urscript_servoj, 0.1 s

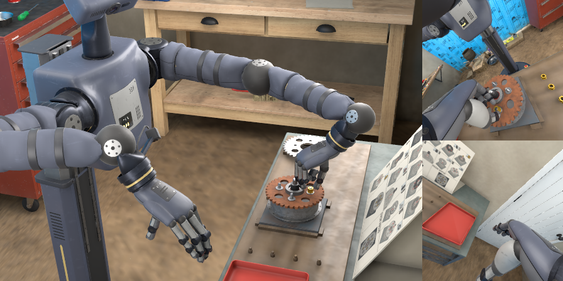R joints 5 107 4 118 -90 58 -146, 468 -396 1106, 0 0 -100, 100 0 0, 96, tips 15 -12 123, 21 106 124, 4 106 125, -13 107 122, -28 104 102. L joints 89 2 -96 27 122 -112 -130, 585 83 974, 0 0 -100, 94 34 0, 6, tips 15 -32 125, 15 -63 126, 6 -43 74, -10 -40 66, -21 -39 60. Torso joints 695. Base. Camera 939 -1207 1826, -38 79 -48, 91 42 -4
servoj([0.0852, 1.8693, 0.0726, 2.0616, -1.5723, 1.0083, -2.5545]) # right
rq_move(0) # right
set_thumb([0.015, -0.012, 0.123]) # right
set_index([0.021, 0.106, 0.124]) # right
set_middle([0.004, 0.106, 0.125]) # right
set_ring([-0.013, 0.107, 0.122]) # right
set_little([-0.028, 0.104, 0.102]) # right
servoj([1.5505, 0.0331, -1.6687, 0.4671, 2.1239, -1.9619, -2.2774]) # left
rq_move(239) # left
set_thumb([0.015, -0.032, 0.125]) # left
set_index([0.015, -0.063, 0.126]) # left
set_middle([0.006, -0.043, 0.074]) # left
set_ring([-0.010, -0.040, 0.066]) # left
set_little([-0.021, -0.039, 0.060]) # left
set_torso([0.695])
set_base([0.000, 0.000, 0.0000])

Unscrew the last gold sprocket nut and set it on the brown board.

servoj([0.0657, 1.8767, 0.0857, 2.0569, -1.5691, 1.0017, -2.5532]) # right
servoj([1.5432, 0.0351, -1.6676, 0.4610, 2.1188, -1.9459, -2.2743]) # left
rq_move(255) # left
set_thumb([0.014, -0.036, 0.125]) # left
set_index([0.016, -0.057, 0.126]) # left
